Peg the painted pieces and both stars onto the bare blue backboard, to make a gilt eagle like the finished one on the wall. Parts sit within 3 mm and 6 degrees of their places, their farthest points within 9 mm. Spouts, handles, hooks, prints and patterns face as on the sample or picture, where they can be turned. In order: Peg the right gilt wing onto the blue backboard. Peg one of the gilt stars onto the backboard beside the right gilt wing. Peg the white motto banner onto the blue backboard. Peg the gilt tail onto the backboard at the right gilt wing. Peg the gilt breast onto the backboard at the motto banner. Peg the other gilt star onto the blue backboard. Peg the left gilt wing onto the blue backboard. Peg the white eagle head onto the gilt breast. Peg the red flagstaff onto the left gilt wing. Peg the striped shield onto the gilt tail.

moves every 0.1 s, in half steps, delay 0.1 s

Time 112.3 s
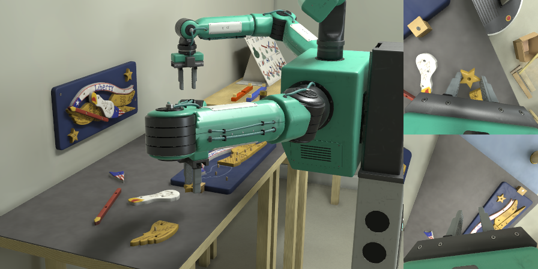C518 R486626772500600500594500534036e575571801 L496658628499600500544500410043e481588538

L559496610e416476653
L559500610e429484658
L559500612502498500500e443490661
L557500612e459492662
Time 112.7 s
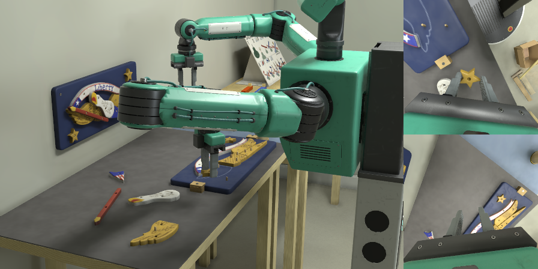C518 R486626772500600500594500534036e575570801 L508658651499600499545500411043e466583571

L557500610502496500500e475498657
L553504604502492500500e488502643
L538530575502490500500
L521554540502490500500
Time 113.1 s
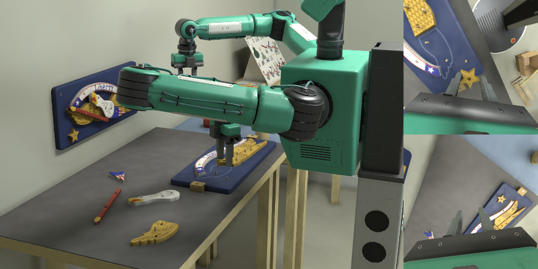C518 R486626773500600500594500534036e575570801 L519660672499600499549500413043e463584602

L507554511
L502538500
L502518496
L502506498500500500500
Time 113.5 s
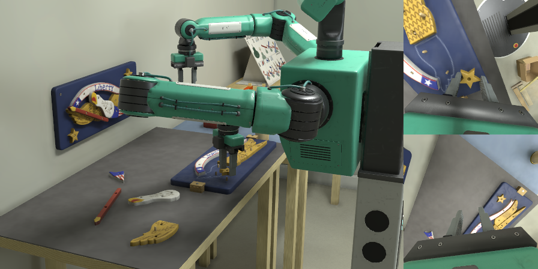C518 R486626772500600500594500534036e575570801 L520669674500600500551500414043e462590606

hold
hold
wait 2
L500498496
L500498494
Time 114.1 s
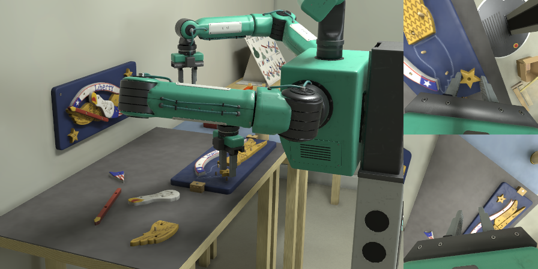C518 R486626772500600500594500534036e575570801 L520669674500600500551500414043e462590605

hold
hold
hold
L502500498
L502504498
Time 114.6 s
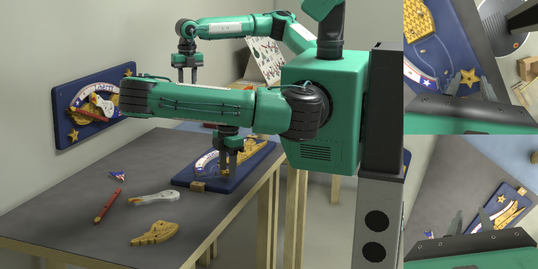C518 R486626772500600500594500534036e575570801 L520669674500600500551500414043e462590605

L502508498
L502510498
L502510498
L502510498
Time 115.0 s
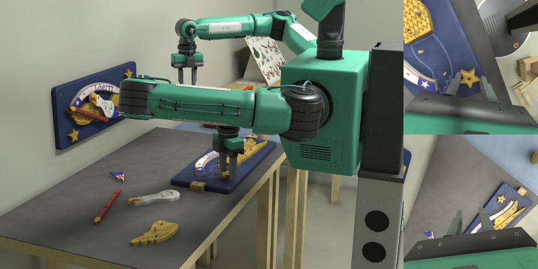C518 R486626772500600500594500534036e575570801 L520671674500600500551500414043e462592605

L502510498
L502512496
L502514496
L502516498
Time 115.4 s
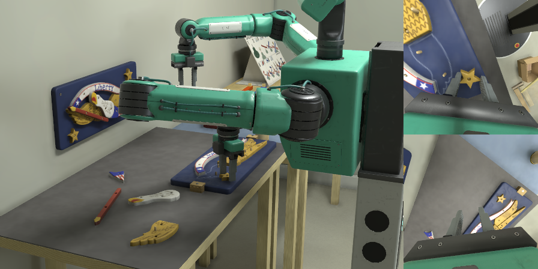C518 R486626772500600500594500534036e575570801 L520673674499600500551501414043e462593605

L502516498
L502516496
L502516496
hold
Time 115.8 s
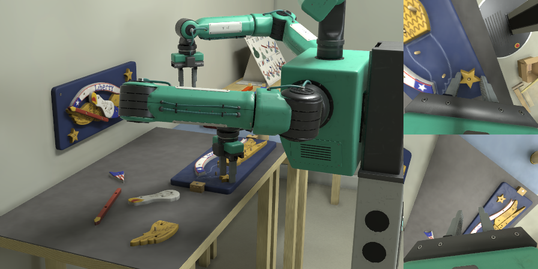C518 R486626772500600500594500534036e575570801 L520674674499600500551501414043e462594605

hold
L502508496
L502500496498500498510
L502498496
L502498498500500500500
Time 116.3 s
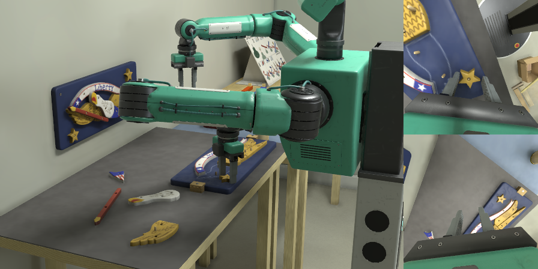C518 R486626772500600500594500534036e575571801 L520674674500600500551500414053e462594605

hold
L502496498
L502484498
L500468496e501474492
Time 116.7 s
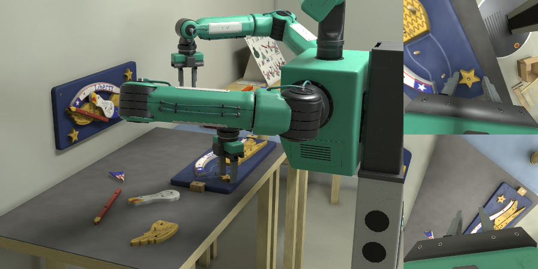C518 R486626772500600500594500534036e575570801 L520673674500600500551500414053e462593605

L493442485500496500500e502456470
L483424467500492500500e503450442
L465436435500482500500e506462397
L448464402500472500532e512482355
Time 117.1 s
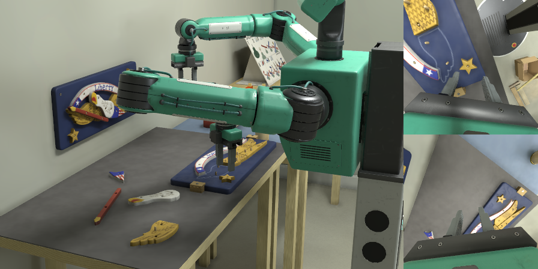C518 R486626773500600500594500534036e575571801 L516660667500600500557500418053e463583593

L436486385500468500500e524498329
L436496383500468500500e540508328
L436498385500468500500e559514331
L438500385498466500500e571522338
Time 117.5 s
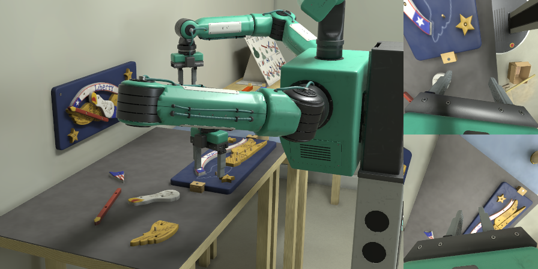C518 R486626772500600500594500534036e575571801 L502658643500600501575500434085e471584557

L436500383498466500500e586526347
L436500383498468500500e595528364
L436500385498468500500e601532379
L434502385498468502500e604532395
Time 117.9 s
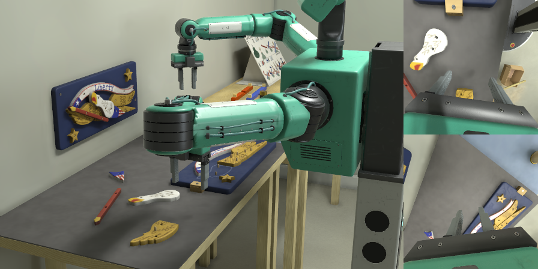C518 R486626772500600500594500534036e575571801 L488658618501600500588500453085e491590526

L435508389498468502500
L441520396498470500500
L455544419498478500500
L470562446498486502500
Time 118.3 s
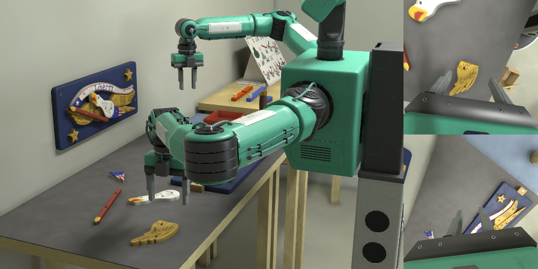C518 R486625772500600500594500534036e575571801 L476663598501600501596499473085e509597511

L486558473498492502500
L495542490
L502520500
hold
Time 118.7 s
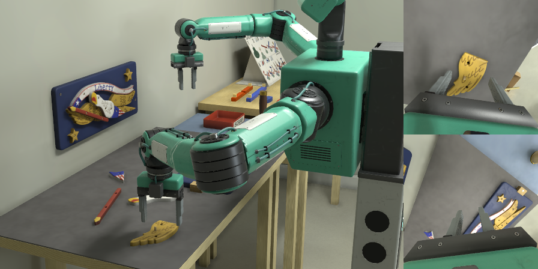C518 R486626772500600500594500534036e575571801 L474672594500600500597500476085e511599510

hold
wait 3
L502498502
L502498504
hold
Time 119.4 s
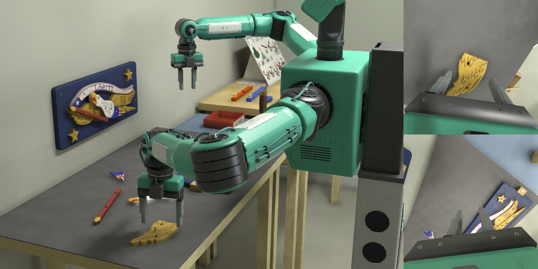C518 R486626772500600500594500534036e575571801 L474672594500600500597500476085e510599510

hold
hold
L504512500500500500495
L504524500
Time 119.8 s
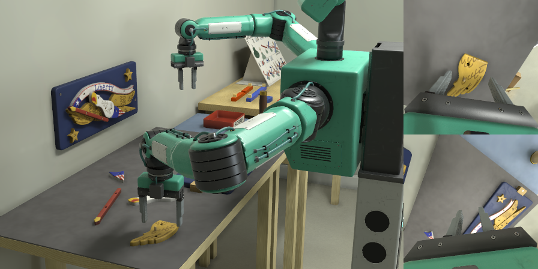C518 R486626772500600500594500534036e575571801 L474672595500600500597500476084e510599510

L502528500
L502526500
L502516500
hold
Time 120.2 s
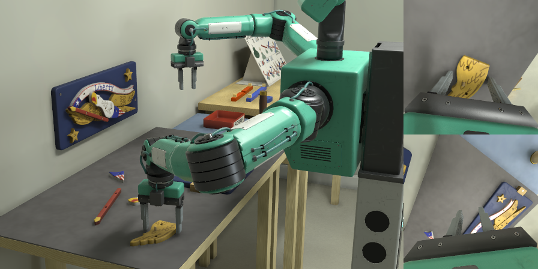C518 R486626772500600500594500534036e575571801 L474679595500600500597500476080e509600511

hold
hold
L502498500500500500460
L502498500500500500460
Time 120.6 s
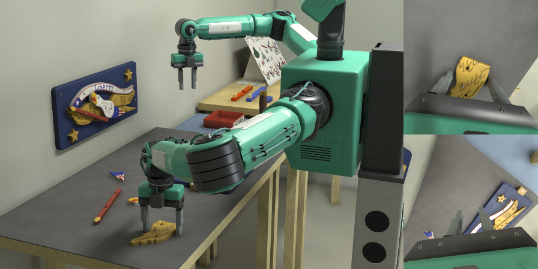C518 R486626772500600500594500534036e575571801 L474679595500600500597500476067e509600511

L502498500500500500460
L502498500500500500490
L502490500500500500490
L502478500500500500490
L502456502
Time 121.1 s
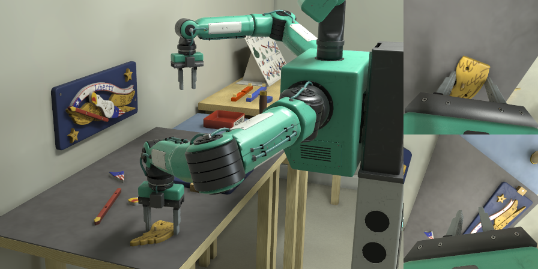C518 R486626772500600500594500534036e575571801 L474678594500600500597500476065e509600511

L504428506
L512416529
L527422564e450470532
L538446593e418458557
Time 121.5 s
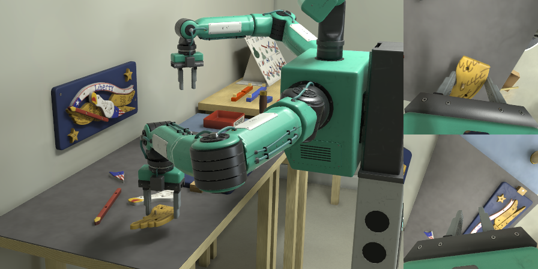C518 R486625772500600500594500534036e575571801 L476663599500600500597500476065e506596513

L543472609
L547492615
L548498617
L548498617e404468622
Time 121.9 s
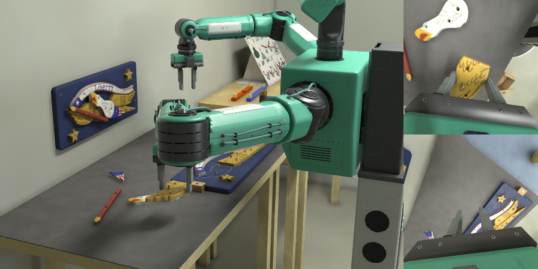C518 R486626772500600500594500534036e575571801 L485658621500600499597500476065e485589533

L548498617
L548500617
L548500619
L548500619e448488651
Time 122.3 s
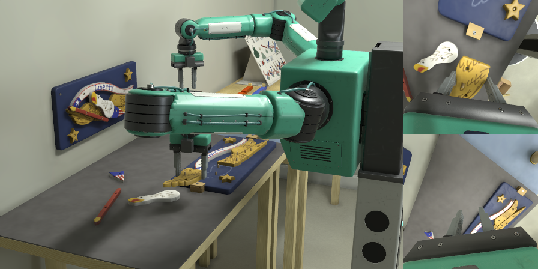C518 R486626772500600500594500534036e575571801 L495658646500600499597500476065e469584563

L548498617e462490648
L548498617e476492648
L548500617
L545502615
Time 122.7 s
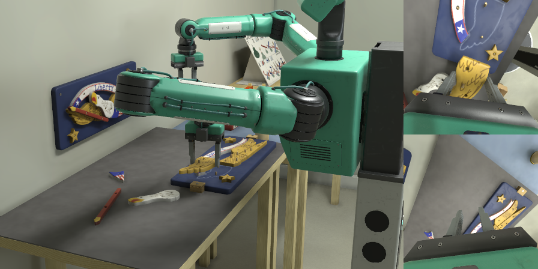C518 R486626772500600500594500534036e575571801 L505658671500600499597500476065e463582595

L543506609
L538520593
L528542568e511528583
L515550541
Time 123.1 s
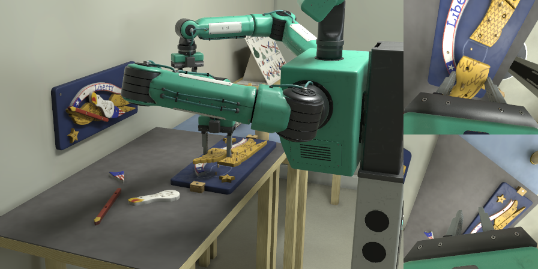C518 R486626773500600500594500534036e575570801 L514661693500600499597500476065e465586619

L505542516
L500526500
L500512496
hold
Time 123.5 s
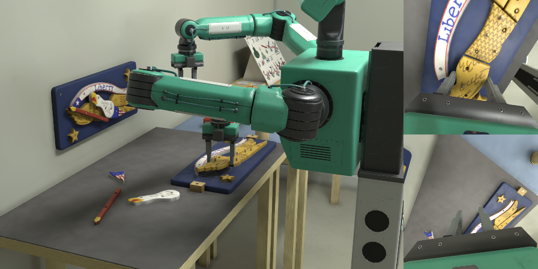C518 R486626772500600500594500534036e575570801 L515669697500600500597500476065e465590622

L502498498
hold
hold
L500498496
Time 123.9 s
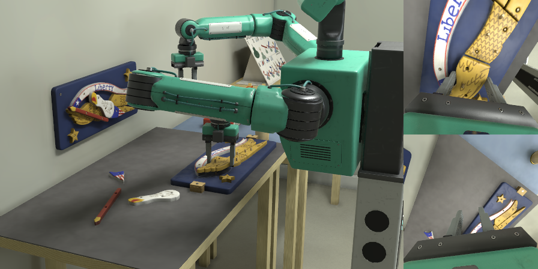C518 R486626772500600500594500534036e575570801 L515669697500600500597500476065e465590622

L500498494
hold
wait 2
L500500498
L500504498
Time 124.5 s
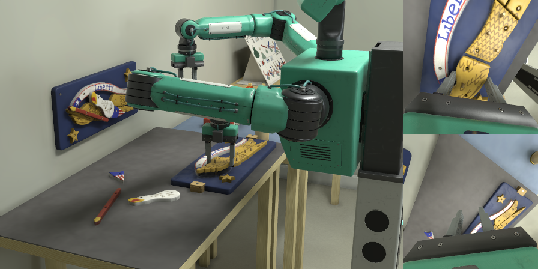C518 R486626772500600500594500534036e575570801 L515669696500600500597500476065e465590621

L500508498
L502508498
L502510498
L502510498
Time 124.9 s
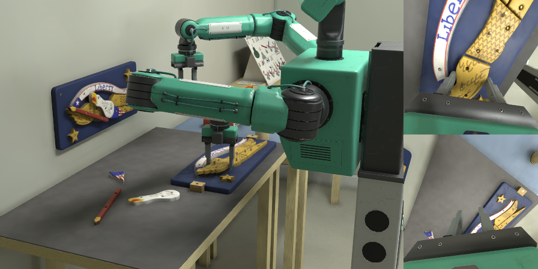C518 R486626772500600500594500534036e575570801 L514671696500600500597500476065e465591622

L502510496
L502510496
L502512496
L502512496
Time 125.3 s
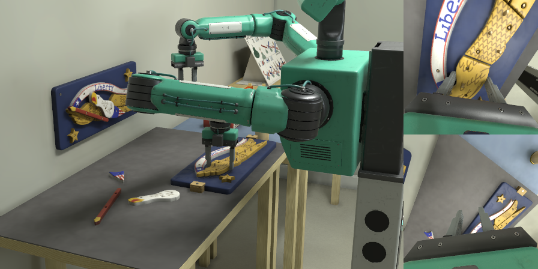C518 R486626772500600500594500534036e575570801 L515673696500600500597500476065e465592622

L500512498
L500512498
L500514498
hold
